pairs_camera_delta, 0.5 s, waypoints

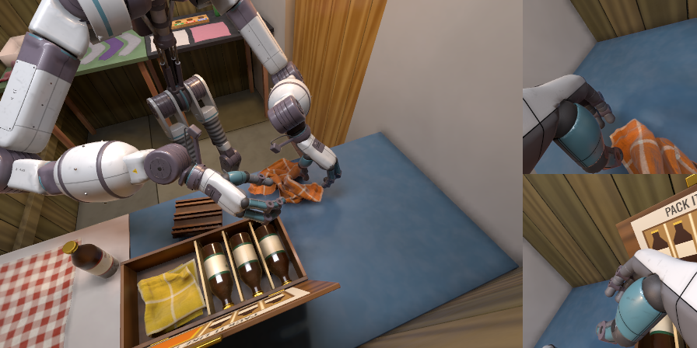R 25 46 585, 85 0 52, 36 73 -59, 45, tips 21 25 153, 30 91 155, 6 91 154. L 183 17 799, 6 62 78, -93 -26 27, 44, tips 21 -26 153, 30 -90 155, 6 -91 154. Base. Camera 717, -6 -61 -79

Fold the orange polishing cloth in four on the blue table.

R: position x=+0 y=+0 z=+0 grip=-1 thumb thumb_x=+0 thumb_y=+0 thumb_z=+0 index index_x=+0 index_y=-1 index_z=+0 middle middle_x=+0 middle_y=-1 middle_z=+0 | L: position x=-5 y=+30 z=+33 rotation rx=+0.3 ry=+3.1 rz=+3.5 thumb thumb_x=+0 thumb_y=+0 thumb_z=+0 index index_x=+0 index_y=+0 index_z=+0 middle middle_x=+0 middle_y=+0 middle_z=+0 | base forward=+0 left=+0 turn_left=+0.0
